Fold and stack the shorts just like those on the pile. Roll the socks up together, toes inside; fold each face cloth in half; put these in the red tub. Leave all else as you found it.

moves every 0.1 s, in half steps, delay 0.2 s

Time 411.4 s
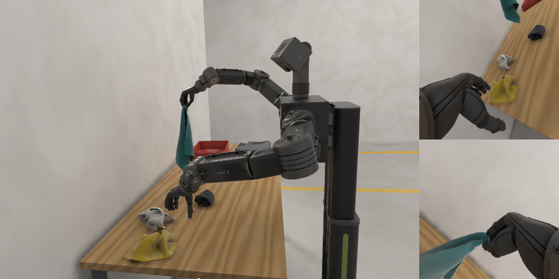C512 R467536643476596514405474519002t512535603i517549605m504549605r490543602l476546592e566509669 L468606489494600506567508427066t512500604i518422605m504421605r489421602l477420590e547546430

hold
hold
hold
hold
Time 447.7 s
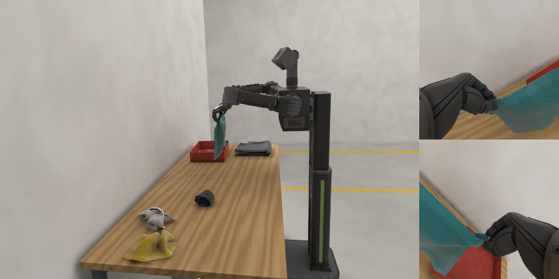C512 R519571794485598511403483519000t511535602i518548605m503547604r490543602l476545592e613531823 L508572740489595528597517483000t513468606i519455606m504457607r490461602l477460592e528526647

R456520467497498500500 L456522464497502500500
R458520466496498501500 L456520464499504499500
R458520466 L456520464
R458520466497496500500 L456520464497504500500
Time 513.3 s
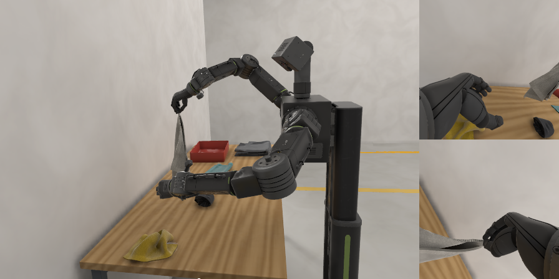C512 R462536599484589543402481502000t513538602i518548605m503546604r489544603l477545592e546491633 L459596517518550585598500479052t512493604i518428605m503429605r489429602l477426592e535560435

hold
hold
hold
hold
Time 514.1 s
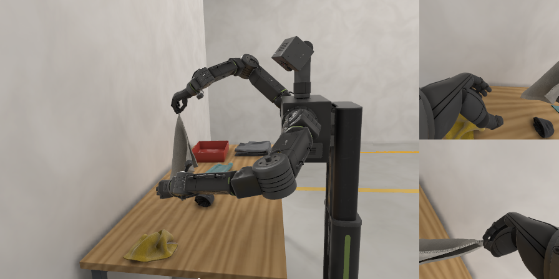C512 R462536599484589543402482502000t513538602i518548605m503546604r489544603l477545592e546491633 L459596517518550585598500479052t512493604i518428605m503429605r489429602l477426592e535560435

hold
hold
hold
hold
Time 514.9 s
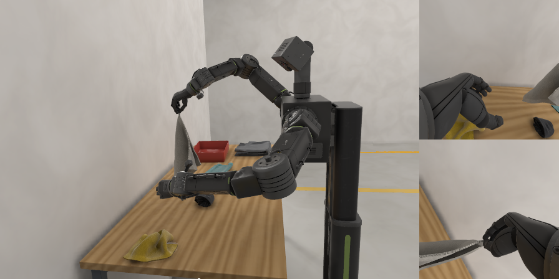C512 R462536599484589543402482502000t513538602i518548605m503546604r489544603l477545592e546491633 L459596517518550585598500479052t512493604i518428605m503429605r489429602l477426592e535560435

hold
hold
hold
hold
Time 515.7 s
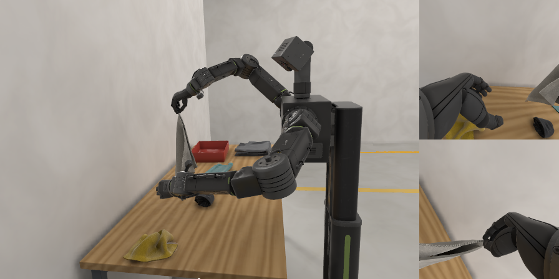C512 R462536599484589543402482502000t513538602i518548605m503546604r489544603l477545592e546491633 L459596517518550585598500479052t512493604i518428605m503429605r489429602l477426592e535560435

hold
hold
hold
hold
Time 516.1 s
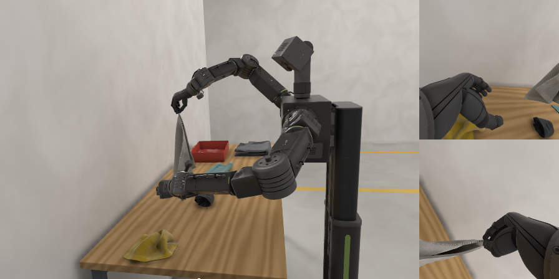C512 R462536599484589543402482502000t513538602i518548605m503546604r489544603l477545592e546491633 L459596517518550585598500479052t512493604i518428605m503429605r489429602l477426592e535560435

hold
hold
hold
hold
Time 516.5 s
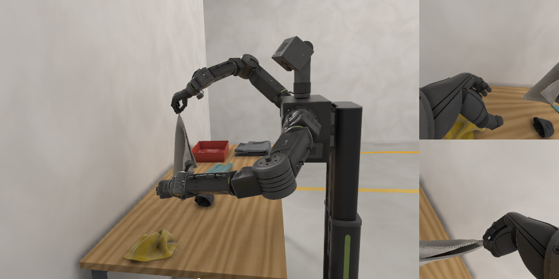C512 R462536599484589543402482502000t513538602i518548605m503546604r489544603l477545592e546491633 L459596517518550585598500479052t512493604i518428605m503429605r489429602l477426592e535560435

hold
hold
hold
hold
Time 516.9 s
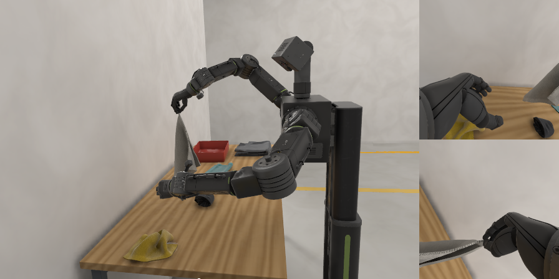C512 R462536599484589543402482502000t513538602i518548605m503546604r489544603l477545592e546491633 L459596517518550585598500479052t512493604i518428605m503429605r489429602l477426592e535560435

hold
hold
hold
hold
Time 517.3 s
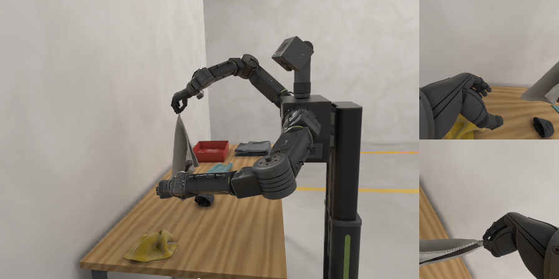C512 R462536599484589543402482502000t513538602i518548605m503546604r489544603l477545592e546491633 L459596517518550585598500479052t512493604i518428605m503429605r489429602l477426592e535560435

hold
hold
hold
hold
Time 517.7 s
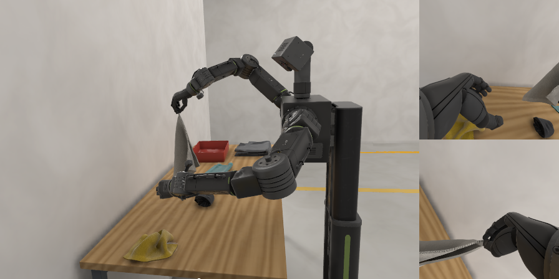C512 R462536599484589543402482502000t513538602i518548605m503546604r489544603l477545592e546491633 L459596517518550585598500479052t512493604i518428605m503429605r489429602l477426592e535560435

hold
hold
hold
hold
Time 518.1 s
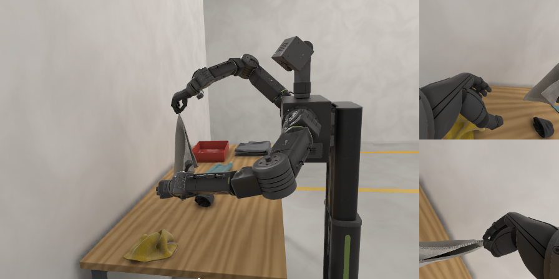C512 R462536599484589543402482502000t513538602i518548605m503546604r489544603l477545592e546491633 L459596517518550585598500479052t512493604i518428605m503429605r489429602l477426592e535560435

hold
hold
hold
hold
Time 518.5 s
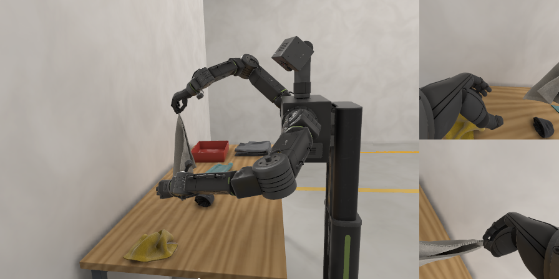C512 R462536599484589543402482502000t513538602i518548605m503546604r489544603l477545592e546491633 L459596517518550585598500479052t512493604i518428605m503429605r489429602l477426592e535560435

hold
hold
hold
hold
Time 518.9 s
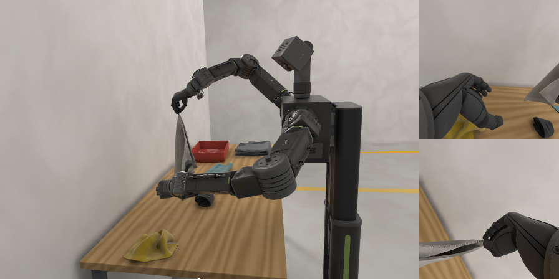C512 R462536599484589543402482502000t513538602i518548605m503546604r489544603l477545592e546491633 L459596517518550585598500479052t512493604i518428605m503429605r489429602l477426592e535560435

hold
hold
hold
hold
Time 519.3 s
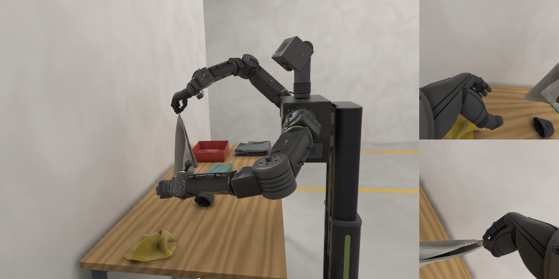C512 R462536599484589543402482502000t513538602i518548605m503546604r489544603l477545592e546491633 L459596517518550585598500479052t512493604i518428605m503429605r489429602l477426592e535560435

hold
hold
hold
hold
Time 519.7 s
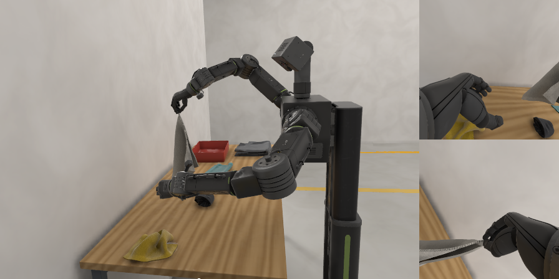C512 R462536599484589543402482502000t513538602i518548605m503546604r489544603l477545592e546491633 L459596517518550585598500479052t512493604i518428605m503429605r489429602l477426592e535560435

hold
hold
hold
hold
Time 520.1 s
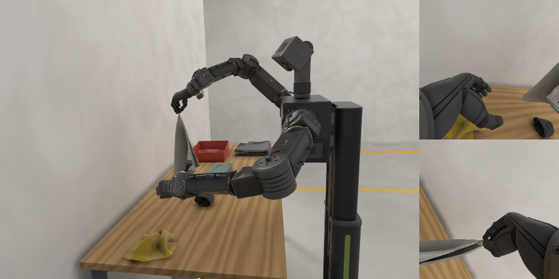C512 R462536599484589543402482502000t513538602i518548605m503546604r489544603l477545592e546491633 L459596517518550585598500479052t512493604i518428605m503429605r489429602l477426592e535560435

hold
hold
hold
hold
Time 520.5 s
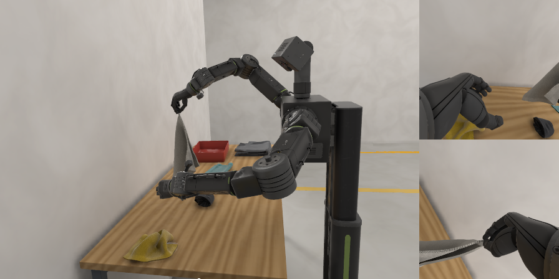C512 R462536599484589543402482502000t513538602i518548605m503546604r489544603l477545592e546491633 L459596517518550585598500479052t512493604i518428605m503429605r489429602l477426592e535560435

hold
hold
hold
hold
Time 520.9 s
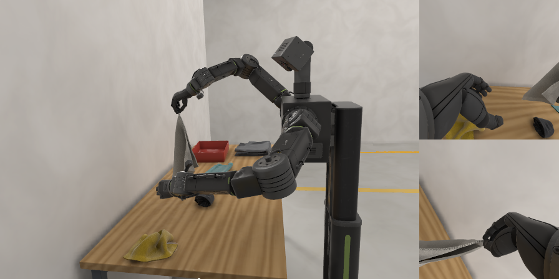C512 R462536599484589543402482502000t513538602i518548605m503546604r489544603l477545592e546491633 L459596517518550585598500479052t512493604i518428605m503429605r489429602l477426592e535560435

hold
hold
hold
hold
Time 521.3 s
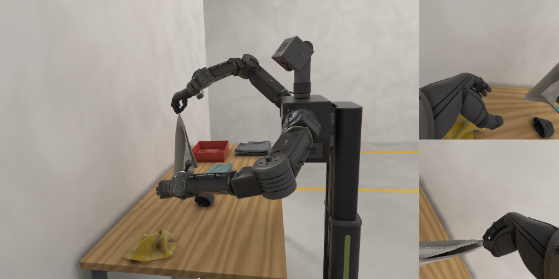C512 R462536599484589543402482502000t513538602i518548605m503546604r489544603l477545592e546491633 L459596517518550585598500479052t512493604i518428605m503429605r489429602l477426592e535560435

hold
hold
hold
hold
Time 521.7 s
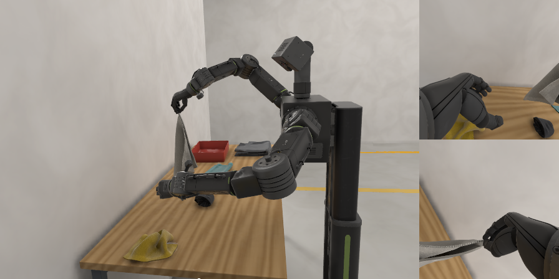C512 R462536599484589543402482502000t513538602i518548605m503546604r489544603l477545592e546491633 L459596517518550585598500479052t512493604i518428605m503429605r489429602l477426592e535560435

hold
hold
hold
hold
hold
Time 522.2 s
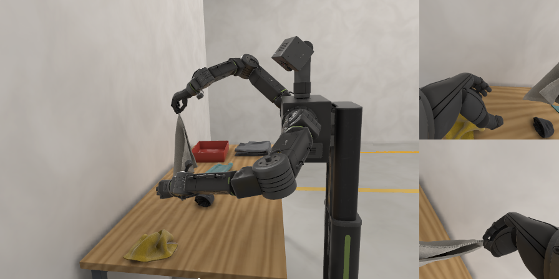C512 R462536599484589543402482502000t513538602i518548605m503546604r489544603l477545592e546491633 L459596517518550585598500479052t512493604i518428605m503429605r489429602l477426592e535560435

hold
hold
hold
hold
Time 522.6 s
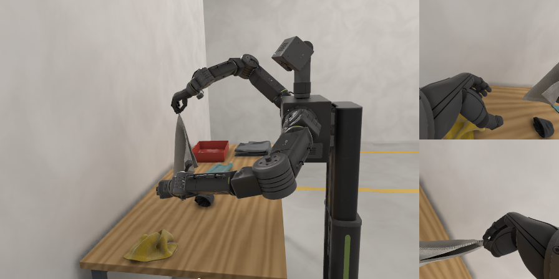C512 R462536599484589543402482502000t513538602i518548605m503546604r489544603l477545592e546491633 L459596517518550585598500479052t512493604i518428605m503429605r489429602l477426592e535560435

hold
hold
hold
hold
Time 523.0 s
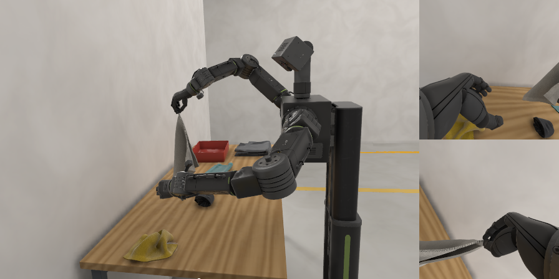C512 R462536599484589543402482502000t513538602i518548605m503546604r489544603l477545592e546491633 L459596517518550585598500479052t512493604i518428605m503429605r489429602l477426592e535560435

hold
L504500513501500499500
L505500526506502497500
L507500546510504496500
L506502563514506495500
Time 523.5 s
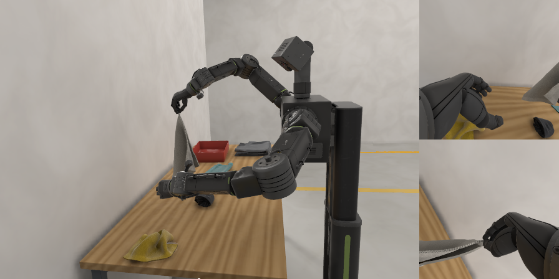C512 R462536599484589543402481502000t513538602i518548605m503546604r489544603l477545592e546491633 L459596518518549585598500479052t512493604i518428605m503429605r489429602l477426592e535560436

L507502581519510494500
L507502594521510494500
L508502604523512492500
L510502608524512494500t501500500i500501500l500501500
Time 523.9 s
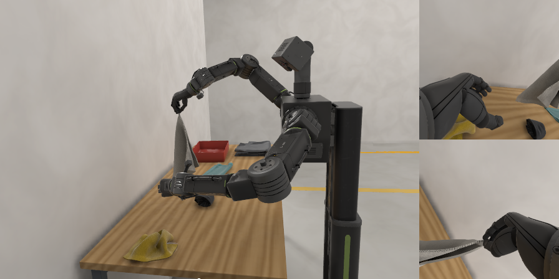C512 R462536599484589543402481502000t513538602i518548605m503546604r489544603l477545592e546491633 L459596528523542588597499476052t512493604i518428605m503429605r489429602l477426592e530566440

L511504609526512493500
L510504608526512493500e463558569
L511504609524512491500
L510504608524512491500t500499500
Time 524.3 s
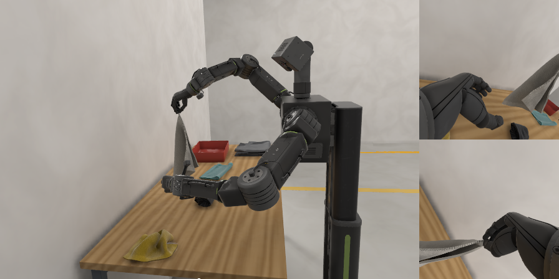C512 R462536599484589543402482502000t513538602i518548605m503546604r489544603l477545592e546491633 L460597544530529591595499469051t513493604i518429605m503429605r489429602l477427592e524575450

L510504599523510492500
L509502590520508495500
L508500571516506496500
L506500554511504498500e494536552
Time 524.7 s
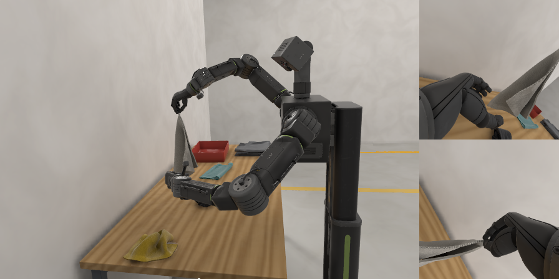C512 R462536599484589543402482502000t513538602i518548605m503546604r489544603l477545592e546491633 L462597560537516592593499463051t513492604i518429605m503429605r489429602l477427592e520584462

L506500533e497526535
L505500517504502499500
L504498507501500499500
hold
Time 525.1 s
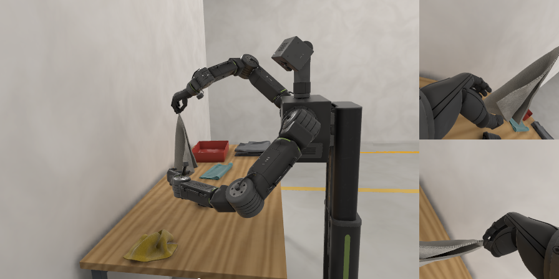C512 R462536599484589543402482502000t513538602i518548605m503546604r489544603l477545592e546491633 L462597569540509591592500460050t513492604i518429605m503429605r489429602l477427592e520588468

hold
hold
hold
hold
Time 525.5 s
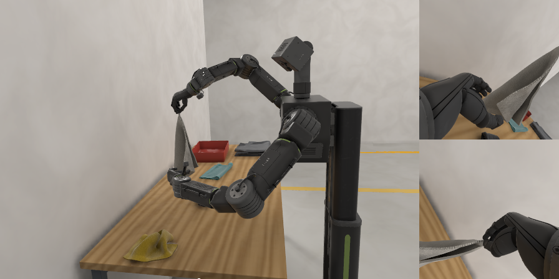C512 R462536599484589543402481502000t513538602i518548605m503546604r489544603l477545592e546491633 L462597569540509591592500460050t513492604i518429605m503429605r489429602l477427592e520589468

L501498499
hold
hold
hold
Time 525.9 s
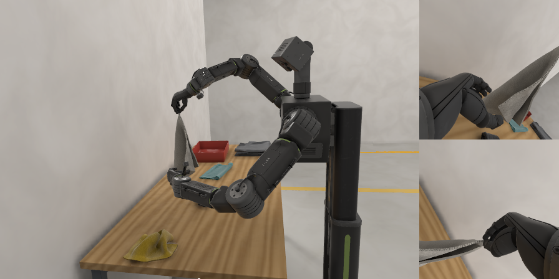C512 R462536599484589543402481502000t513538602i518548605m503546604r489544603l477545592e546491633 L462597569540509591592500460050t513492604i518429605m503429605r489429602l477427592e520589468

hold
L507500513t500498500i500501500r500501500l500501500
L512500527i500502500m501502500r500502500l500502500
L517500539t500495500i500503500m501501500
L519500545t500499500i500502500m500502500r500502500
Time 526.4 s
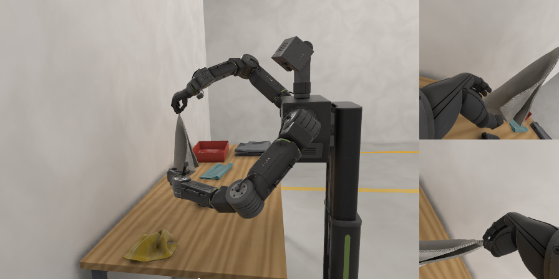C512 R462536599484589543402481502000t513538602i518548605m503546604r489544603l477545592e546491633 L463597570540509591592500460050t513491604i518430605m503429605r489429602l477428592e519589468

L519500545t500496500i500502500m500501500
L519500545500502500500t499500500m500502500r500502500l500501500
L519500545
L520500542t500501500
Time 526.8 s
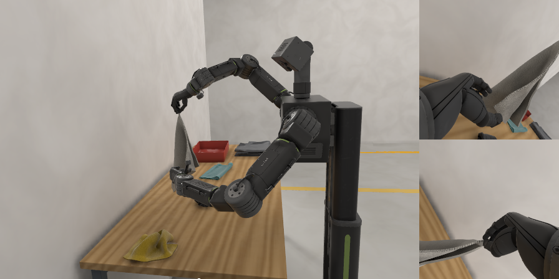C512 R462536599484589543402481502000t513538602i518548605m503546604r489544603l477545592e546491633 L465598576540509591592500460044t513488604i518432605m503431605r489431602l477429592e518590472

L514500530t500501500
hold
hold
Lt500497500i500503500m500503500r500503500l499503500
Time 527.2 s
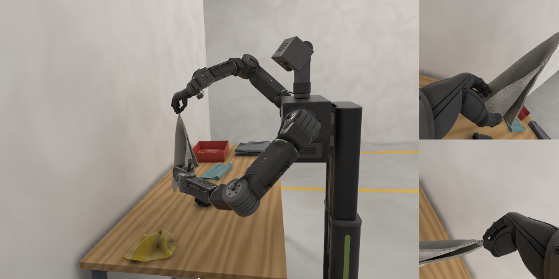C512 R462536599484589543402481502000t513538602i518548605m503546604r489544603l477545592e546491633 L467598582540508591591500459044t513489604i518433605m504432605r489432602l477430592e517590475

Lt500495500i500505500m500505500r500505500l499505500
Lr500505500
Lt500496500i500505500m500505500r500505500l500505500
Lt500496500i500504500m500505500r500505500l500505500
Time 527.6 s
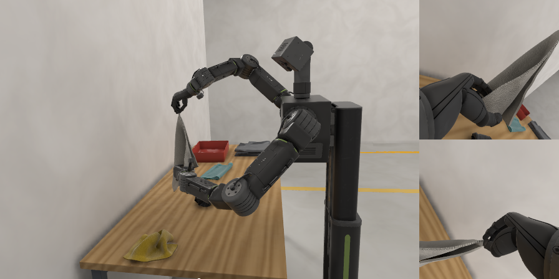C512 R462536599484589543402481502000t513538602i518548605m503546604r489544603l477545592e546491633 L467598583540509591591500459038t513486604i518436605m504435605r489435602l477434592e517590475

Lt500496500i500504500r500505500l500505500
Lt500496500i500504500m500505500r500505500l500505500
Lt500496500i500504500m500505500r500505500l500505500
Lt500496500i500504500r500505500l500505500
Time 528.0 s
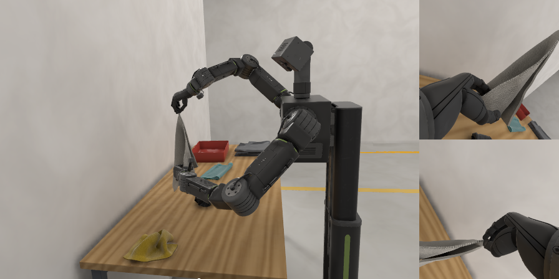C512 R462536599484589543402481502000t513538602i518548605m503546604r489544603l477545592e546491633 L467598583540509591591500459028t513482604i518441605m504441605r489441602l477439592e517590475

Lt500496500i500504500m500505500r500505500l500505500
Lt500496500i500504500m500505500r500505500l500505500
Lt500496500i500504500r500505500l500505500
Lt500496500i500504500m500505500r500505500l500505500
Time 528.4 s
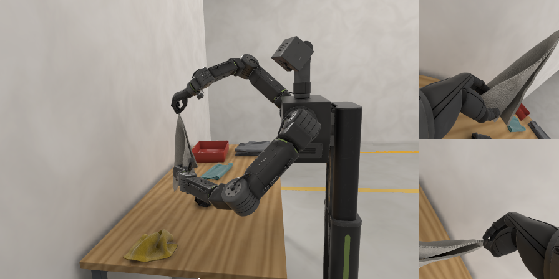C512 R462536599484589543402481502000t513538602i518548605m503546604r489544603l477545592e546491633 L467598583540509591591500459019t513477604i518446605m504446605r489447602l477445592e517590475

Lt500495500i500504500m500505500r500505500l500505500
Lt500495500i500504500m500505500r500505500l500505500
Lt500495500i500504500m500505500r500505500l500505500
Lt500495500i500505500m500505500r500506500l500505500
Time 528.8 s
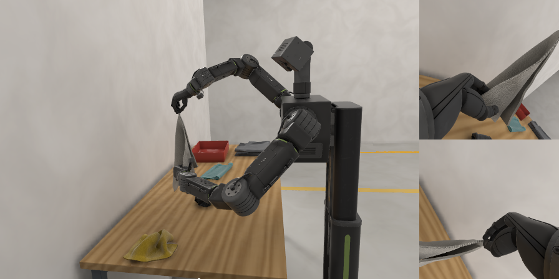C512 R462536599484589543402481502000t513538602i518548605m503546604r489544603l477545592e546491633 L467598583540509591591500459009t513472605i518450605m504452605r489453602l477451592e517590475

Lt500495500i500505500m500505500r500506500l500506500
Lt500494500i500505500m500505500l500505500
Lt500493499i500506499m500506499
Lt500494499i500507498
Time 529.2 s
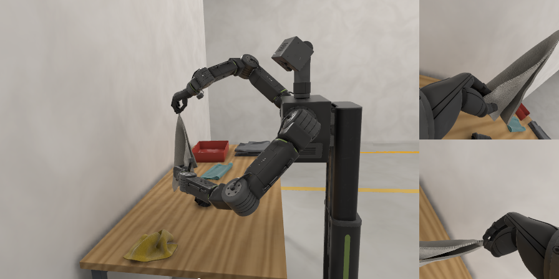C512 R462536599484589543402481502000t513538602i518548605m503546604r489544603l477545592e546491633 L467598583540509591591500459002t513470605i518454606m504456606r489460603l476458592e517590475

Lt500492498i500504499m500504498
Lt501486496i499506498m500505497
Lt501480493i498509497m501507496
Lt501478492i498511496
